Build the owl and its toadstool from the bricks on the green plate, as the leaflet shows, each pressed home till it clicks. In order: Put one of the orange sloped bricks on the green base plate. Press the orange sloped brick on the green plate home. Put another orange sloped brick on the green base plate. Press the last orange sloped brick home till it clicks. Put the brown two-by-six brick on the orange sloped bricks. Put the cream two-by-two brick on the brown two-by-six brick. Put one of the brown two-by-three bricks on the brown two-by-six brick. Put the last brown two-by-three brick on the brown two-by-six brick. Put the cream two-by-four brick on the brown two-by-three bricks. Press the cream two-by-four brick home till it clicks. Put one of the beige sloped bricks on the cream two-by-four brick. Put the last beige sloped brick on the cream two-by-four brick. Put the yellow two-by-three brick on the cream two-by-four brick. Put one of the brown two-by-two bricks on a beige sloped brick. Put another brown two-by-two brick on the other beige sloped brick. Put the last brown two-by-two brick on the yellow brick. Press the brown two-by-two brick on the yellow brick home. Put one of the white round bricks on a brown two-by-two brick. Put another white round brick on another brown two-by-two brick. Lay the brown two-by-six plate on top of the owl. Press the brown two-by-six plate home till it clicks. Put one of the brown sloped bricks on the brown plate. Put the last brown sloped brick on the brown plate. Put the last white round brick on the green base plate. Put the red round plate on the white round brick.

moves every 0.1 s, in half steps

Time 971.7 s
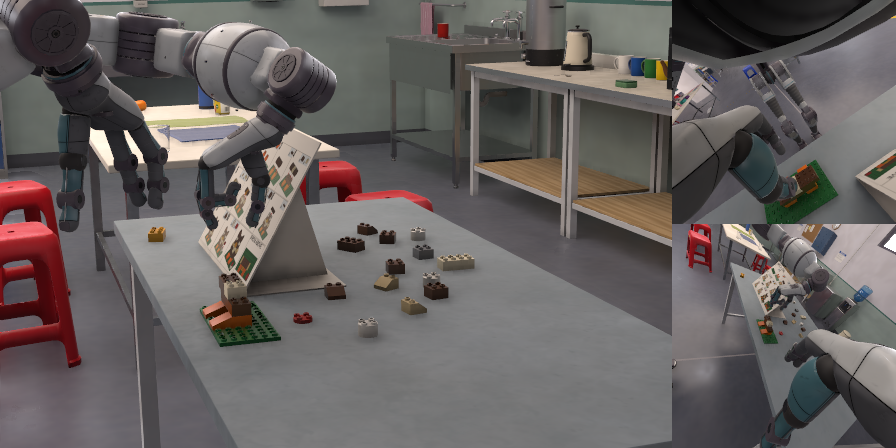C514 R431571567500600500544500590119t521486652i530630654m506630655e328566513 L456601688499600506599500513027t521475653i522410655m509445593e412533766

L523462489513568499500e534386413
L525456488515566498500e522392415
L527450487514564496500e515414424
L529436486517560493500e508448442
L526428485518548492500e504454451
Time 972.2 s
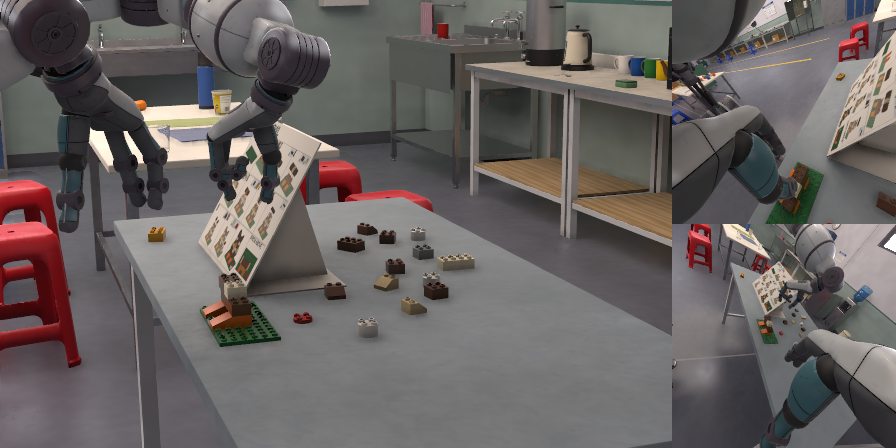C514 R431571566500600500544500590119t521486652i530630654m506630655e328566513 L463588685508599515589500455027t521475653i522410655m509445593e418510746

L521414488516516491500e500430456
L509414492514482492500e496420461
L497430499510456497500e493444481
L489450502504440500500e495478503
L486472508500432500500e499514531
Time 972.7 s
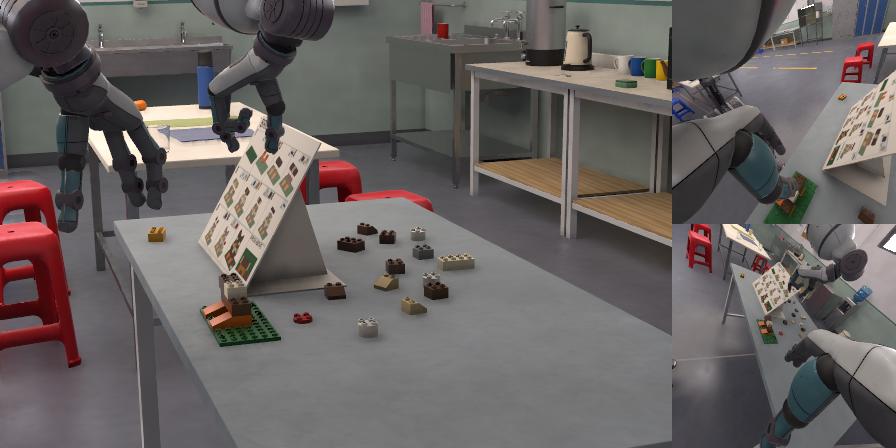C514 R431571566500600500544500590119t521486652i530630654m506630655e328566513 L464569684508596527596500472027t521475653i522410655m509445593e417496740

L485484511500430500500e497522546
L482498513498428501500e496520553
L481504511498428501500e489514564
L478516510497430499500
L479526512496432500500
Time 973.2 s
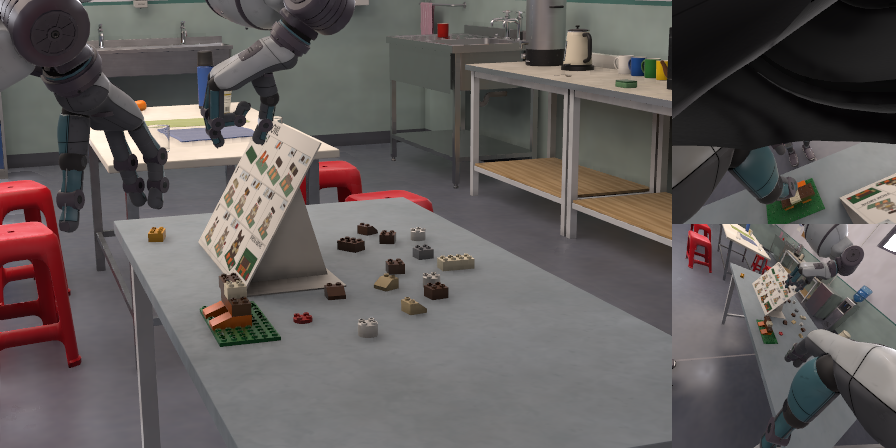C514 R431571567500600500544500590119t521486652i530630654m506630655e328567513 L459567686492596527596499529027t521475653i522410655m509445593e415500754

L482532513496438500500
L484534512496444500500
L486532508497454499500
L490528506497466499500
L492518502497482499500
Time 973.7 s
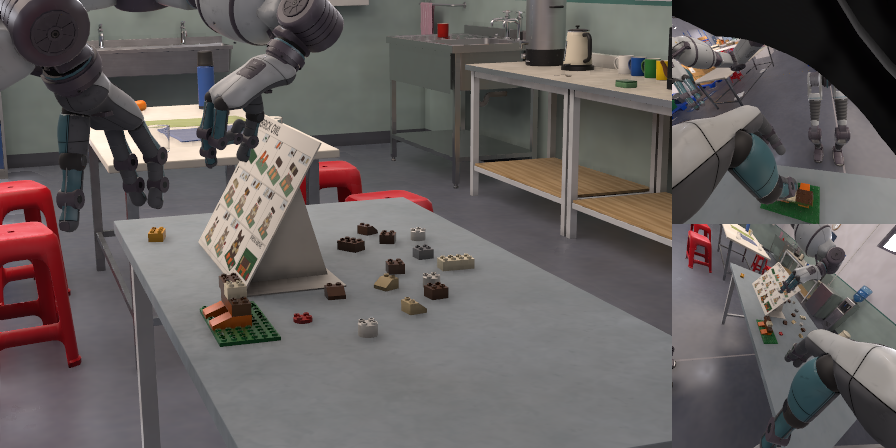C514 R431571567500600500544500590119t521486652i530630654m506630655e328567513 L454576688481596519568499573027t521475653i522410655m509445593e410506772

hold
hold
hold
B504500500
B514499500
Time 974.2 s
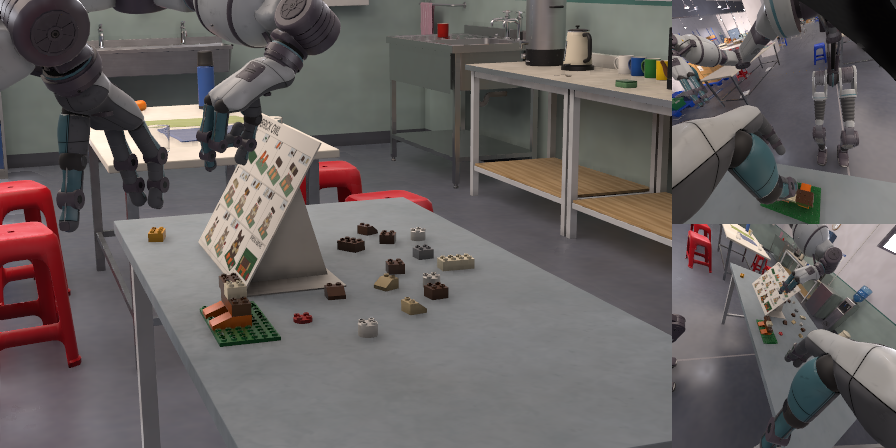C514 R431571567500600500544500590119t521486652i530630654m506630655e328567513 L454576688481597517567500575027t521475653i522410655m509445593e410507773

B528498500
B542497500
B553497500
L513508502499498503500 B559497500
B561496499
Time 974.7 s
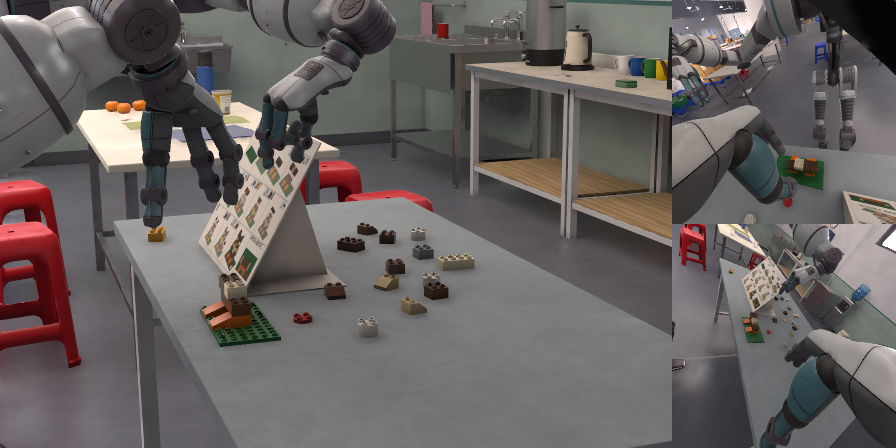C514 R457571572500600500544500590119t521486652i530630654m506630655e350567518 L480577694480596517566500575027t521475653i522410655m509445593e432507778

B558496499
B551497499
B540498500
B526498500
B511499500
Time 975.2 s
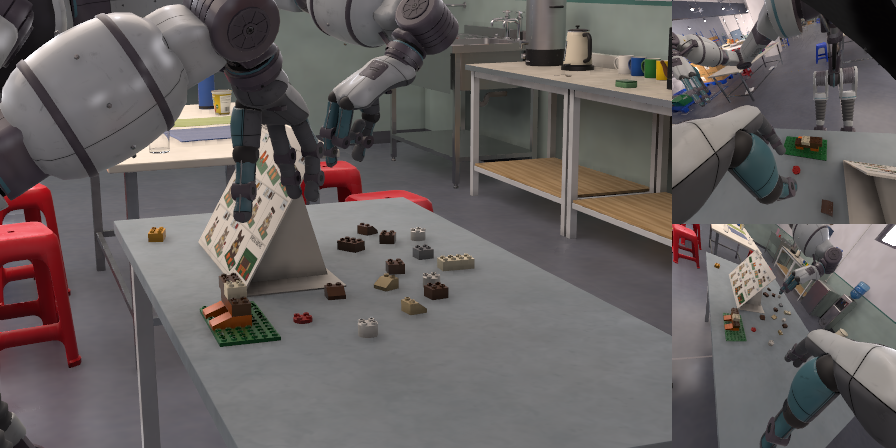C514 R479571577499600500544500590119t521486652i530630654m506630655e374566523 L503578698479596517566501575027t521475653i522410655m509445593e456507783

hold
hold
hold
hold
hold
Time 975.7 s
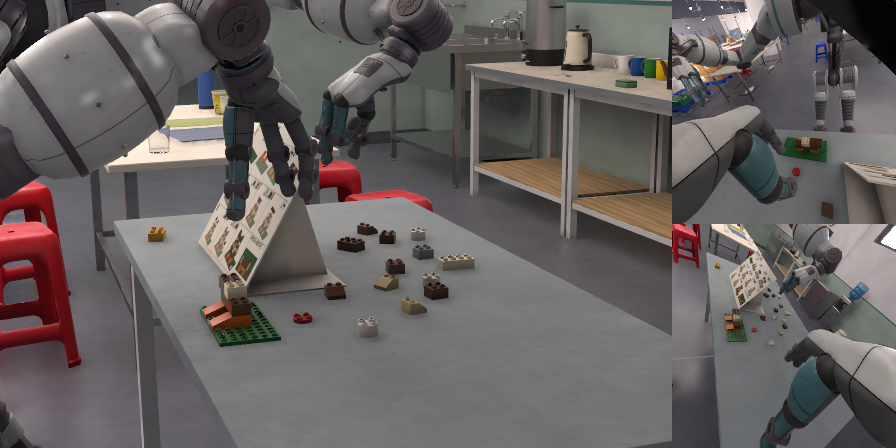C514 R476571576500600500544500590119t521486652i530630654m506630655e374567523 L500576698480597517566500575027t521475653i522410655m509445593e456507783

L504502502
Le501492497
hold
hold
hold
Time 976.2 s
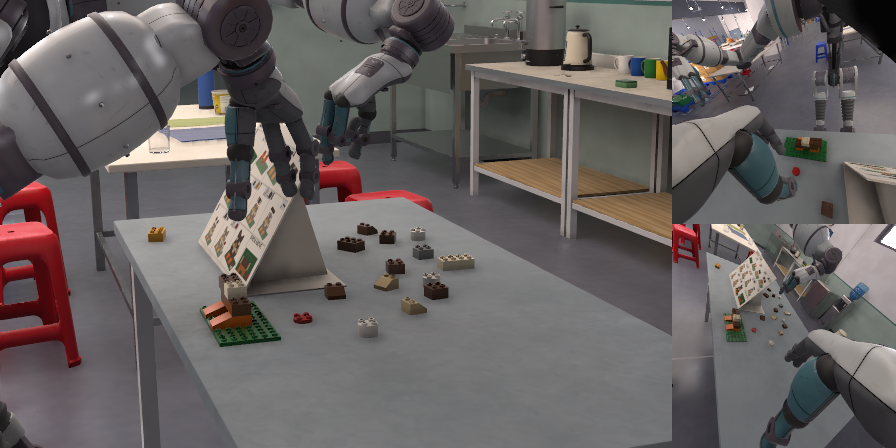C514 R477571576500600500544500590119t521486652i530630654m506630655e374566523 L500577698480597517566500575027t521475653i522410655m509445593e456506783

R503500501 L507518524494494494500
L512536551490488487500
L513556581487484482500e457526588
L515564596484484481500e447530596
L516568606485488483500e446538590
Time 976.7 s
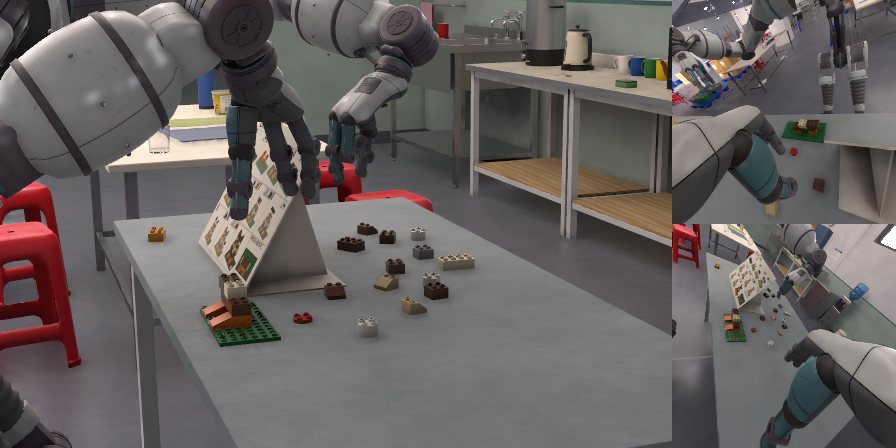C514 R477571576500600500544500590119t521486652i530630654m506630655e374566523 L504589715491599506557500582027t521475653i522410655m509445593e448511799

L519570612489494485500e447542580
L522562612494502490500e459536557
L520560616498510497500e472534535
L519552614503516501500e488526514
L518552617506520506500e498524501
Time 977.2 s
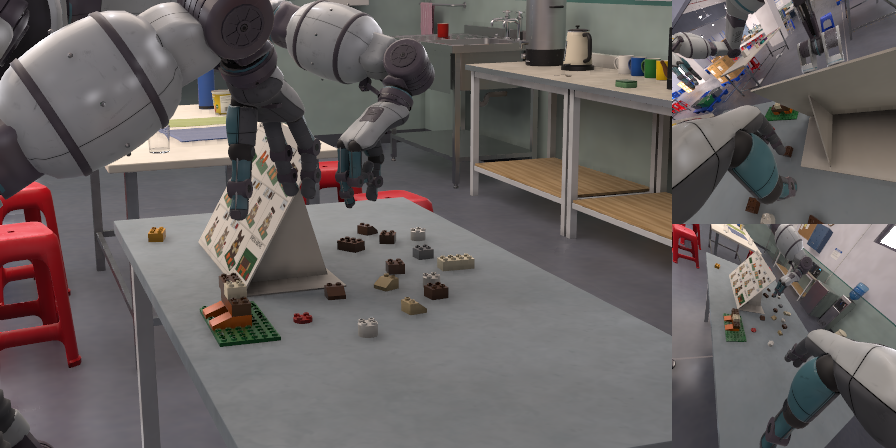C514 R477571576500600500544500590119t521486652i530630654m506630655e374566523 L509605745497600502563500578027t521475653i522410655m509445593e439521813

L515554616510518508500e507524491
L514556615512514512500e508524486
L510556612513508511500e511526484
L507562610514504512500e510532482
L505562606513498511500e512534481
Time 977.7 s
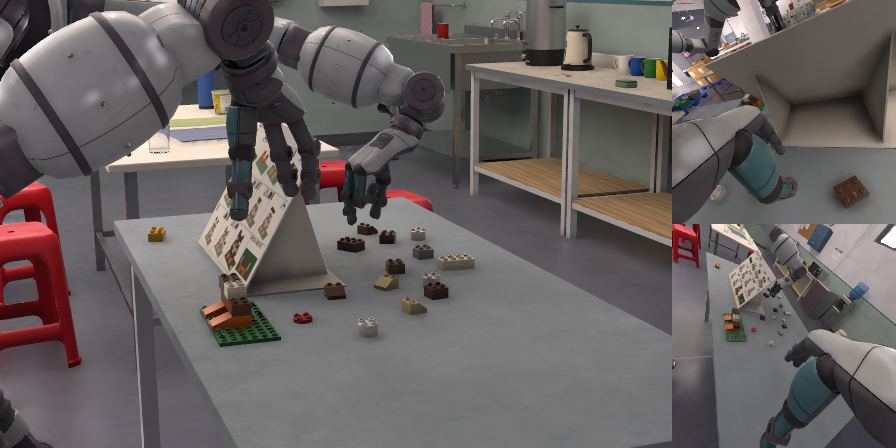C514 R477571576500600500544500590119t521486652i530630654m506630655e374566523 L511621776487599511569501573027t521475653i522410655m509445593e440529810

L505560595513494511500e513536479
L503548577512494509500e513532479
L503536556509496507500e511526480
L504518530506498503500
L502506508
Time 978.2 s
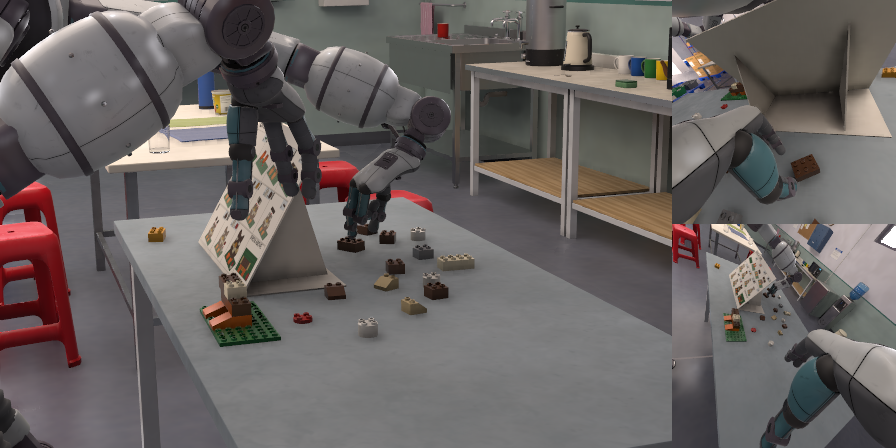C514 R477571576500600500544500590119t521486652i530630654m506630655e374566523 L512631792480597516565501576027t521475653i522410655m509445593e443537805

hold
hold
hold
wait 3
L500498500
hold
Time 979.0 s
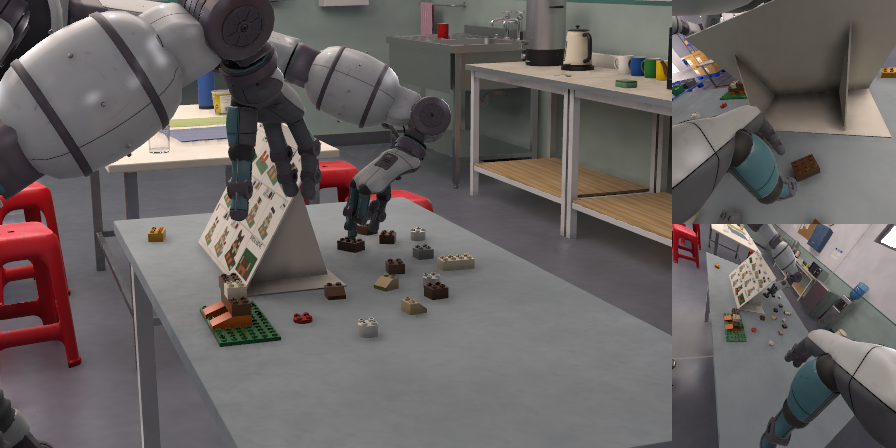C514 R477571576500600500544500590119t521486652i530630654m506630655e374566523 L512630792480597517566500576027t521475653i522410655m509445593e443536805

hold
hold
L490514511
L480528521t500498500i500503500
L477532525t500497500
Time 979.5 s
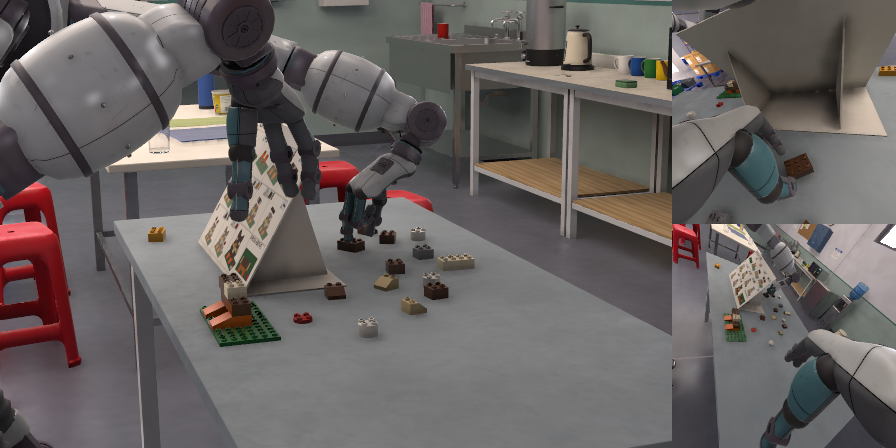C514 R477571576500600500544500590119t521486652i530630654m506630655e374566523 L510633794480596517565500576026t521474653i522410655m509445593e441538807

L483524519t501489498i502510498m500500498
L490518511t500498500i500501500m499500500
L495514503t500496499i500506499m500500499
L499508498t499503501i499498501m500500501
L500504500t499499501i500502501
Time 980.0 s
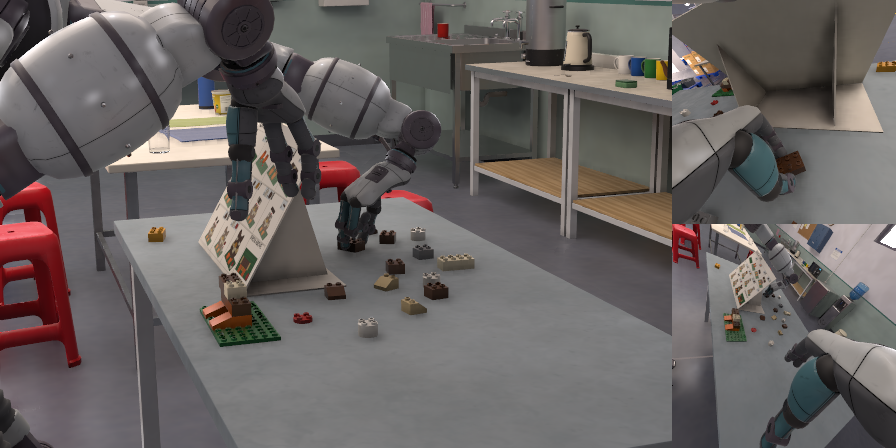C514 R477571576500600500544500590119t521486652i530630654m506630655e374566523 L507638797480597517566500576018t521469653i523416655m509446592e440540808

Lt500498501i501503501
L500502500t500495500
Lt501493499i501509498
L500498500t501483496i502518495m500500496
L500486500t502478493i503523492
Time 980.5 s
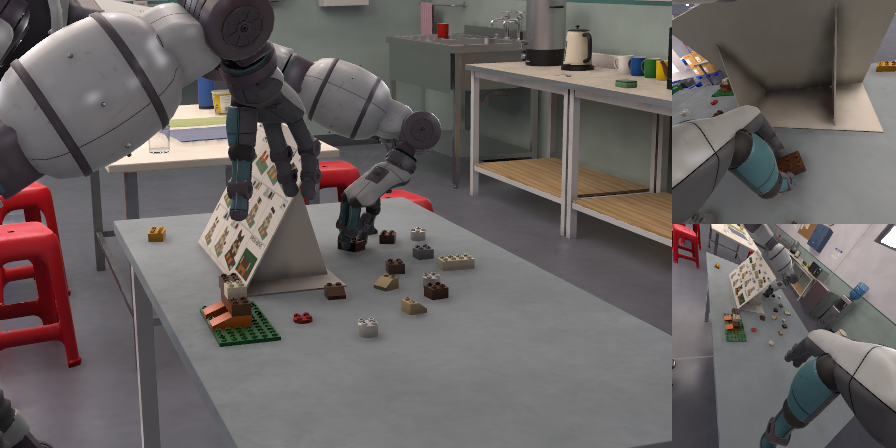C514 R477571576500600500544500590119t521486652i530630654m506630655e374566523 L507638797480597517566500576013t521466653i523420655m509445590e440540808

L502472499500498500500t502481494i503518494m500500496e496478509
L502458492499490498500t502483496i503517495m500500496e492470518
L505450481496478498500t502484496i503515496m500500496e483470526
L511442463494460494500m500500496e472470540
L516438449495444491500i502515496m500500496e459468552
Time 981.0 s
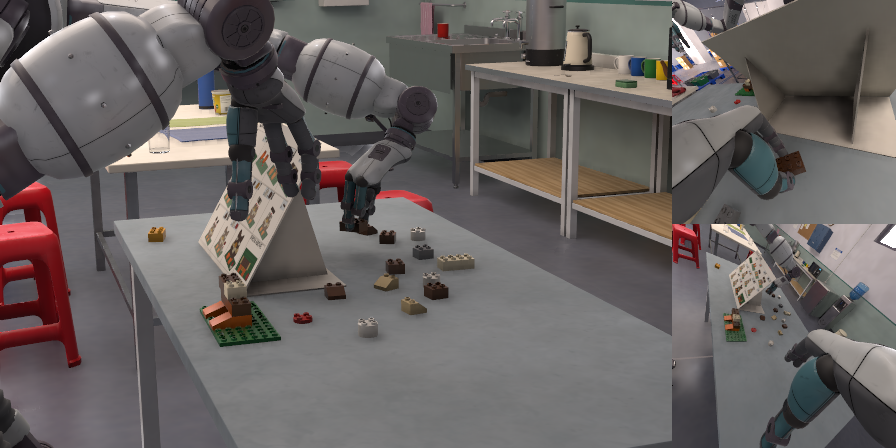C514 R477571576500600500544500590119t521486652i530630654m506630655e374566523 L509625791480597511548499588013t521466653i524420655m509445584e436533814

L518440436494432490500t502485497i501514496m500500496e448468561
L518444429493428488500t502486497m500500496e440468563
L517448423495426487500i501513496m500499497e436466561
L517450418497426488500t502487497i502513497e439464554
L517454414497428488500i502512497e447458545
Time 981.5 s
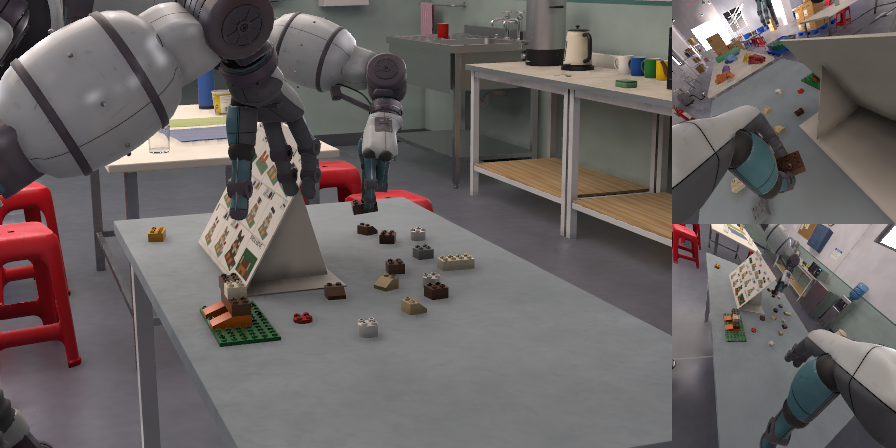C514 R477571576500600500544500590119t521486652i530630654m506630655e374566523 L514612773486599500491498600014t521466653i523420655m509444579e422524828

L516458409499430487500t502488497e461450532
L517460407500434488500e479436515
L515462403501438490500t501489498i501511497e500422496
L511470405500446493500e520408474
L509474404500456493500e537396453
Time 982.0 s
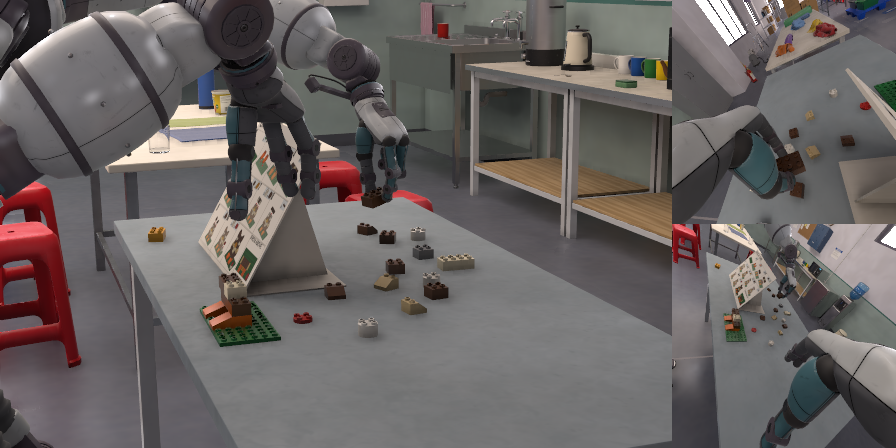C514 R477571576500600500544500590119t521486652i530630654m506630655e374566523 L518602746495600497435499576014t521467653i523420655m509444579e420505829

L507478410500464496500e549382429
L504486416499472498500t501490498i501510498e553386416
L501488423499478498500e554392406
L498490425500480500500i501509498e550388385
L495488424498484501500t501492498i501508498e544406389
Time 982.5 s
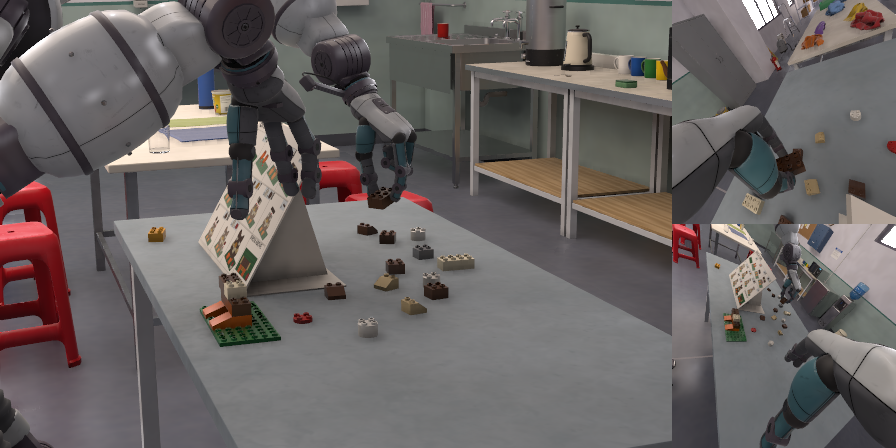C514 R477571576500600500544500590119t521486652i530630654m506630655e374566523 L519599727497600495420500560014t521467653i523419655m509444579e434475806

L487496419497486502500t501493498i501507498e531466435
L484502417495488503500t501494499i501506499m500500501e517536502
Re500504500 L474496409495486503500t501493499m500500502e512594544
L457502400491482505500t501490498i501510498e515610542
L437496398489478504500t501491498i501509497m500500499e517590520
